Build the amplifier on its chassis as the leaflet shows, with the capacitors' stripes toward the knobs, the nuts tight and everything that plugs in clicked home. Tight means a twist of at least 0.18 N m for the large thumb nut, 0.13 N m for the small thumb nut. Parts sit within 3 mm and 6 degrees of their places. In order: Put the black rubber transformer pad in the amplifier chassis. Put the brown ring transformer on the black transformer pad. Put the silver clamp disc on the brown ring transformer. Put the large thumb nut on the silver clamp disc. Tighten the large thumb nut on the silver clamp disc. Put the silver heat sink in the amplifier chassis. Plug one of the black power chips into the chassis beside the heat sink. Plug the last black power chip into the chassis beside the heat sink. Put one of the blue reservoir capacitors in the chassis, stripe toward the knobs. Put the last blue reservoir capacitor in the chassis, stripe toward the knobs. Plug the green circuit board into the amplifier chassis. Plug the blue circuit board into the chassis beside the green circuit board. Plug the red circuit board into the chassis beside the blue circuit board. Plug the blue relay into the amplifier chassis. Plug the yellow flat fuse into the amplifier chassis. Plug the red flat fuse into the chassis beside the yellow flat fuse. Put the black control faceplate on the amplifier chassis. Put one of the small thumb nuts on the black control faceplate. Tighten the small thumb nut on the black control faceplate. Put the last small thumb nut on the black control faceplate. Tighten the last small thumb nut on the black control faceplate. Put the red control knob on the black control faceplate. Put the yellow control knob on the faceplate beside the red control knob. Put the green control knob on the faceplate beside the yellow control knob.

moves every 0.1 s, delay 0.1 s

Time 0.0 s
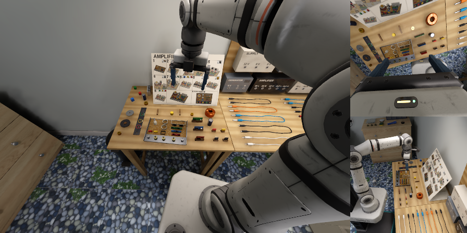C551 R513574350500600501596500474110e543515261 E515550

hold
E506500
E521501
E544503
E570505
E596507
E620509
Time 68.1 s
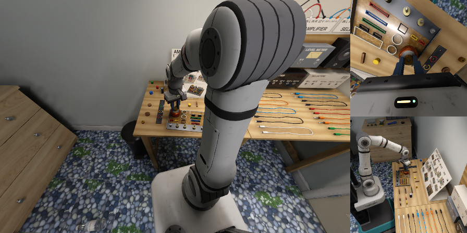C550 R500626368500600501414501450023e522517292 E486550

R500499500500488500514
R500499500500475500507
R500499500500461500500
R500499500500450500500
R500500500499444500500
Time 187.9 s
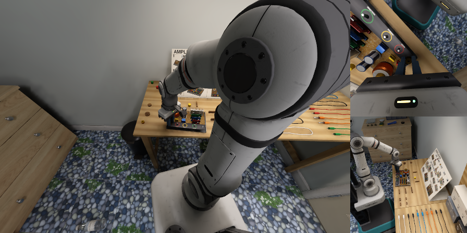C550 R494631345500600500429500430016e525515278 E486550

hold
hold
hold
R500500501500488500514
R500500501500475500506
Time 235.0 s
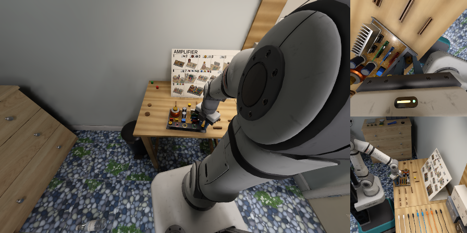C550 R538631340500600500570500429022e528515267 E486550

R500500500500444500500
R500500500500444501500
R500500500500444501500
R500500500500445500500
R500500500500445500500
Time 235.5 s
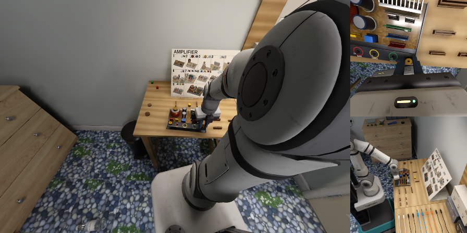C550 R538631340500600500597500522022e528515267 E486550

R500499500500444500500
R500499500500444500500
R500500500500445500500
R500500500500445501500
R500500500500444501500
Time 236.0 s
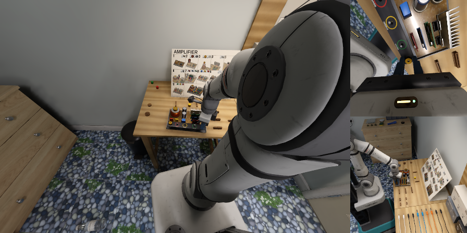C550 R538630340500600500533500594022e528515267 E486550

R500500500500444500500
R500500500500446500488
R500500500500456500500
R500500500500470501500
R500500500500494500500
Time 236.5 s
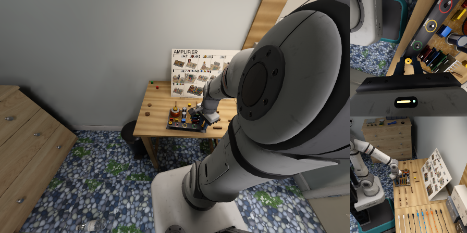C550 R538631340501600499446501584022e528515267 E486550

R500500500500517500500
R500500500500537500500
R500500500500549500500
R500499500500555499500
R500499501500555499500
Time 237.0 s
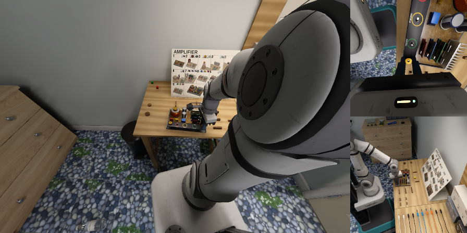C550 R538631340500600500494500600016e528515267 E486550

R500499501500555499500
R500499501500556499500
R500499500500556499500
R500499500500555500500
R500499500500555500500
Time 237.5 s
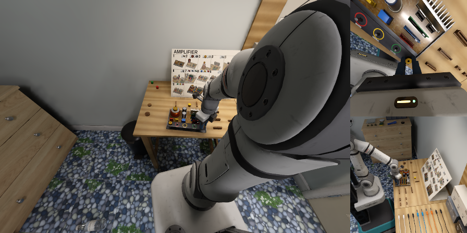C550 R538631340500600500582500558016e528515267 E486550

R500499500500556499500
R500499500500556499500
R500499500500556499500
R500499500500556500500
R500499500500555500500
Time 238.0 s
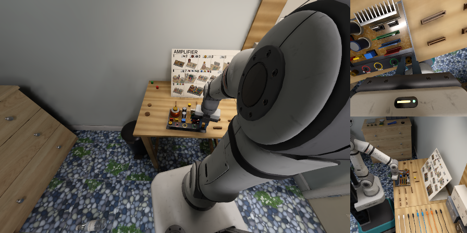C550 R538631340500600500592500461016e528515267 E486550

R500499500500555499500
R500499500500556499500
R500499500500556499500
R500499500500555500500
R500499500500555500500
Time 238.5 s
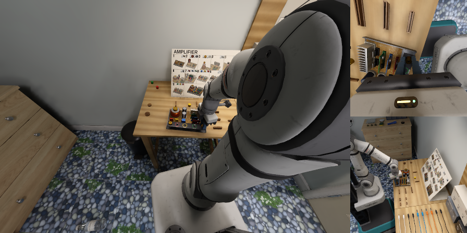C550 R538631340500600500516500401016e528515267 E486550

R500499501500556499500
R500499501500556499500
R500499501500555500500
R500499501500555500500
R500499501500554499500
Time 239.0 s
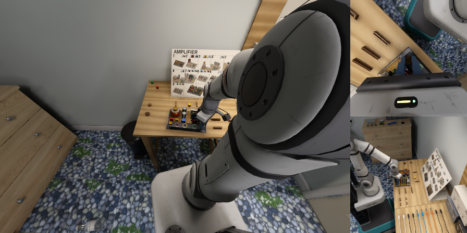C550 R538631340500600500425500434016e528515267 E486550

R500499501500545499500
R500499501500533500500
R500499501500518500500
hold
hold
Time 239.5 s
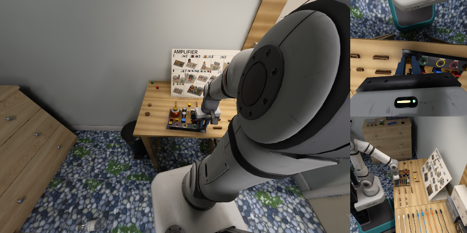C550 R538631340500600499401500489016e528515267 E486550

hold
R500499501500488500515
R500499501500475500506
R500499501500461500500
R500499500500450500500
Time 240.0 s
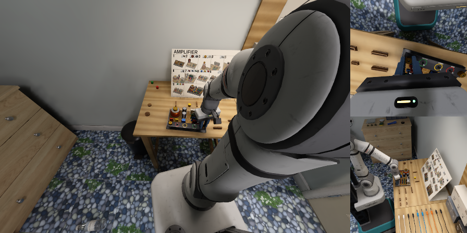C550 R538631340500600500406500467022e528515267 E486550

R500500500500445501500
R500500500500444501500
R500500500500444501500
R500500500500444500500
R500500500500445500500
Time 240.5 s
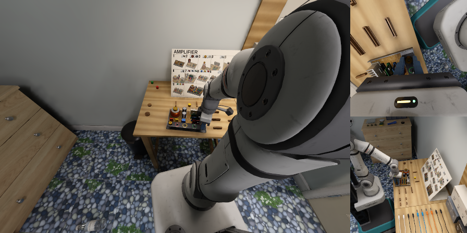C550 R538630340500600500477500403022e528515267 E486550

R500500500500445501500
R500500499500444501500
R500500500500444501500
R500500500500444500500
R500499500500445500500
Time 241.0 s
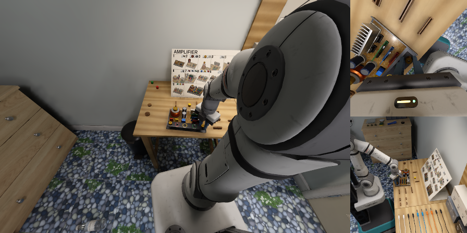C550 R538631340500600500578500437022e528515267 E486550

R500499500500445500500
R500500500500444501500
R500500500500444501500
R500500500500445500500
R500500500500445500500
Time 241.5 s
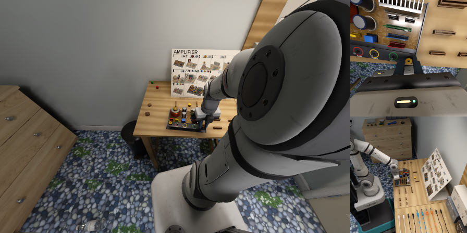C550 R538630340500600500595500532022e528515267 E486550

R500500500500444500500
R500500500500444501500
R500500500500444501500
R500500500500445500500
R500499500500445500500
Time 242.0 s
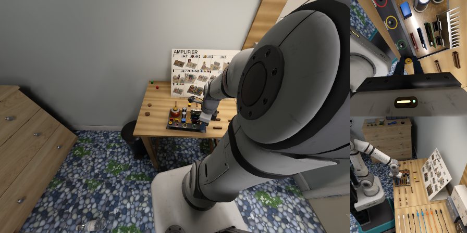C550 R538631340500600499532501595022e528515267 E486550

R500499500500445500500
R500500500500446501488
R500500500500455501500
R500500500500470500500
R500500501501494500500
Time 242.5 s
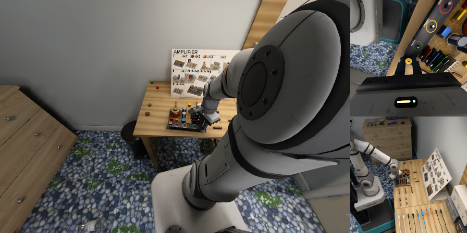C550 R538630340500600499443501582017e528515267 E486550

R500500501501517500500
R500500501500537500500
R500500501500550500504
R500500501500555499500
R500500501500556499500
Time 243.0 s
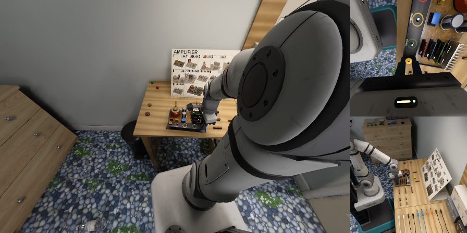C550 R538630340500600500504500600017e528515267 E486550

R500500500500556499500
R500500500500557500500
R500500500500556500500
R500500500500556500500
R500500500500556500500
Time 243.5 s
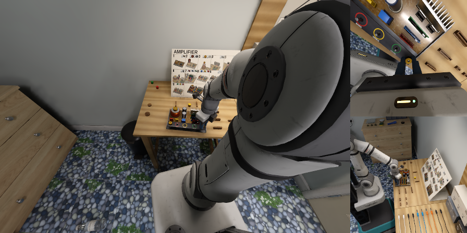C550 R538631340500600500582500558017e528515267 E486550

R500500500500556500500
R500500500499555500500
R500500500499555499500
R500500500500555499500
R500500500500556499500
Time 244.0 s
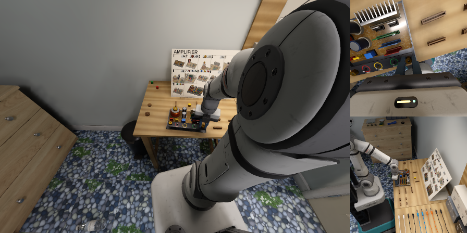C550 R538631340501600500588499452017e528515267 E486550

R500500500500556500500
R500500500500556500500
R500500500500555499500
R500499500500555499500
R500499500500556499500
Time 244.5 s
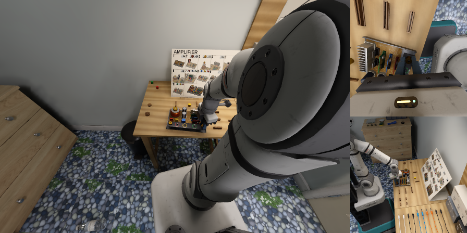C550 R538631340500600499506499400016e528515267 E486550

R500499501500556500500
R500499501500555499500
R500499501500555499500
R500499501500556499500
R500499501501554500500
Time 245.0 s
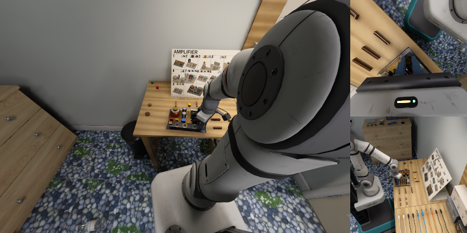C550 R538631340500600499425500434016e528515267 E486550

R500499501501544500500
R500499501500532499500
R500499501500518499500
hold
hold
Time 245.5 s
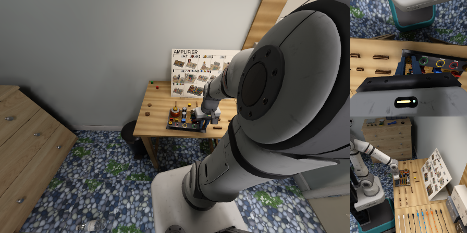C550 R538631340500600499401500489016e528515267 E486550

hold
R500499501500488500514
R500499501500475500506
R500499501501461501500
R500500500501451501500
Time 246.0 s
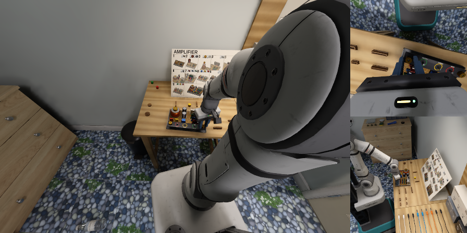C550 R538630340500600499406500466022e528515267 E486550

R500500499500445500500
R500500500500444500500
R500500500500445501500
R500500500500445501500
R500500500500444500500
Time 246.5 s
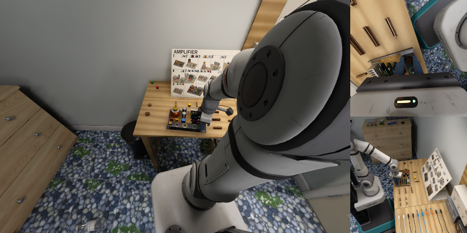C550 R538630340500600500477500403022e528515267 E486550

R500500500500444500500
R500500500500445500500
R500500500500445501500
R500500500500444501500
R500500500500444500500
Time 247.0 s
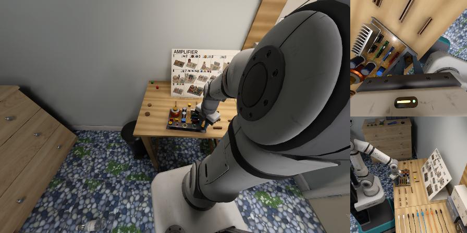C550 R538631340500600500571500429022e528515267 E486550

R500500500500444500500
R500500500500445500500
R500500500500445500500
R500499499500444500500
R500499500500444501500
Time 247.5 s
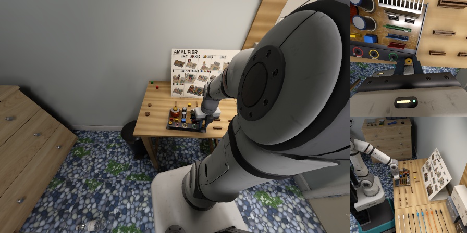C550 R538631340500600500597500523022e528515267 E486550

R500500500500445501500
R500500500500445500500
R500500500500444500500
R500500500500444500500
R500500500500445500500
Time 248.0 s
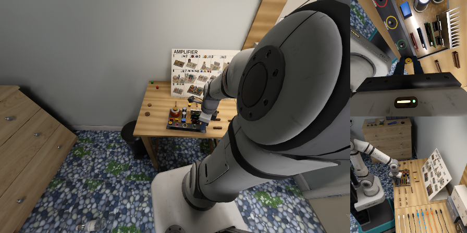C550 R538630340500600500532500595022e528515267 E486550

R500500500500445501500
R500500500500446501488
R500500500500455500500
R500499500500469500500
R500500500500494500500
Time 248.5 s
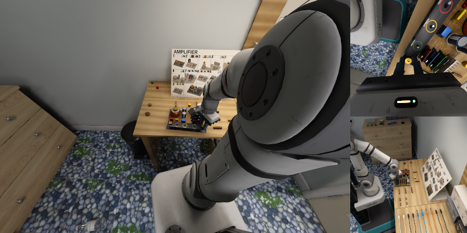C550 R538631340501600499445501584018e528515267 E486550

R500500501501518500500
R500500501501538500500
R500500501500549500500
R500500501500555500504
R500500501500556499500
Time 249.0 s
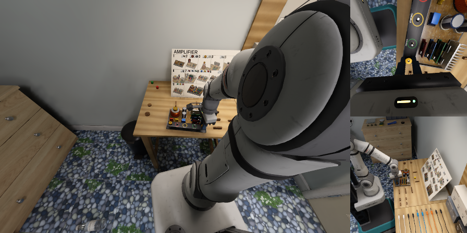C550 R538631340500600500493500600017e528515267 E486550

R500500500500556499500
R500500500500555500500
R500500500500556500500
R500500500500556500500
R500499500500556500500
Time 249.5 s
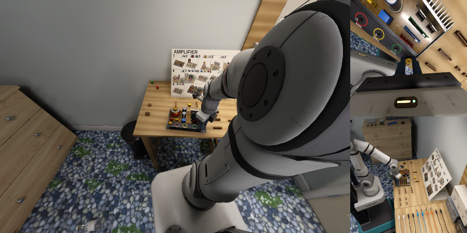C550 R538631340500600500582500558017e528515267 E486550

R500499500500555499500
R500499500499555499500
R500499500499556500500
R500499500500556500500
R500499500500555499500
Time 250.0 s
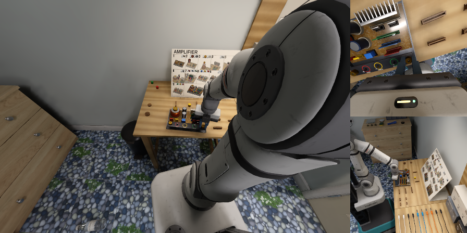C550 R538631340500600499592500461017e528515267 E486550

R500499500500555499500
R500499500500556499500
R499499500500556500500
R499499500500556500500
R499499500500555499500
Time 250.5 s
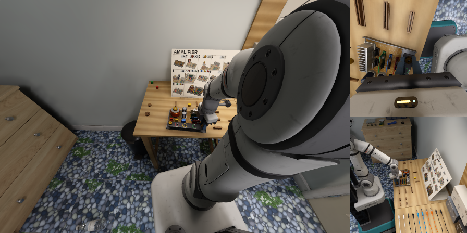C550 R538631340500600500506500400017e528515267 E486550

R499499500500555499500
R499499501500556500500
R499499501500556500500
R499499501500555500500
R499499501501554500500
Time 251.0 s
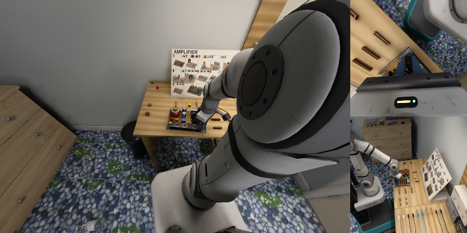C550 R538631340500600499419500442017e528515267 E486550

R500499501501545499500
R500499501500532499500
R500499501500517500500
hold
hold
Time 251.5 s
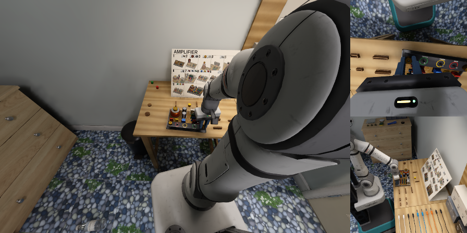C550 R538631340500600499401500488017e528515267 E486550

R500499501500489500514
R500499501500475500505
R500499501501460500500
R500500500501449501500
R500500500500444501500
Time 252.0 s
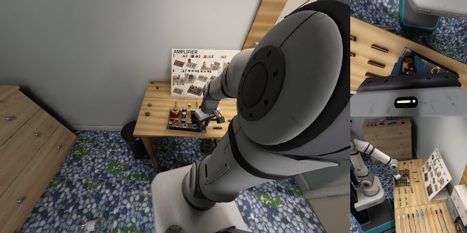C550 R538630340501600500414501448031e528515267 E486550

R500500500500444500500
R500500500500443500500
R500500499500443501500
R500500500499443501500
R500500500500444500500
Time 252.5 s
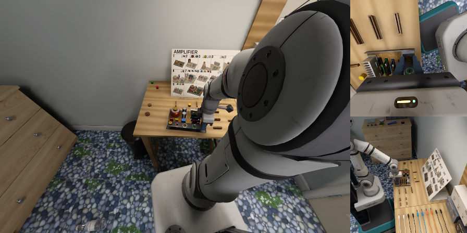C550 R538631340500600500501500400022e528515267 E486550

R500500500500444500500
R500500500500443501500
R500500500500443501500
R500500500500443500500
R500499500500443500500
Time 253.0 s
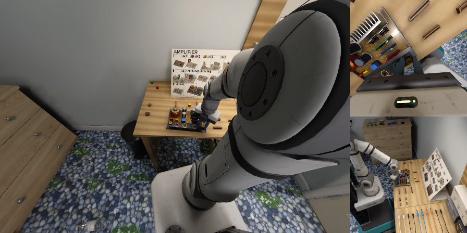C550 R538631340500600500586500449022e528515267 E486550

R500499500500444500500
R500500500500444501500
R500500500500443501500
R500500500500443500500
R500500500500443500500
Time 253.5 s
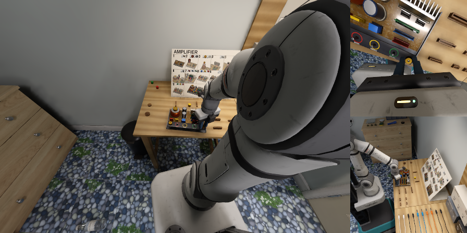C550 R538630340500600500588500548022e528515267 E486550

R500500500500444500500
R500500500500444501500
R500500500500443501500
R500500500500443500500
R500500500501443500500
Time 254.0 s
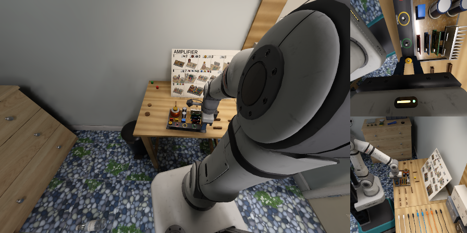C550 R538631340500600499493501600022e528515267 E486550

R500499500501444501500
R500499500500444501500
R500500500500445500486
R500500500500454500500
R500500500500469500500
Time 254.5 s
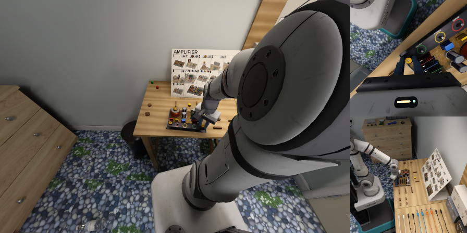C550 R538630340500600500414500551018e528515267 E486550

R500500500500493500500
R500500501500515500500
R500500501500535500500
R500500501500546500500
R500500501500551499500
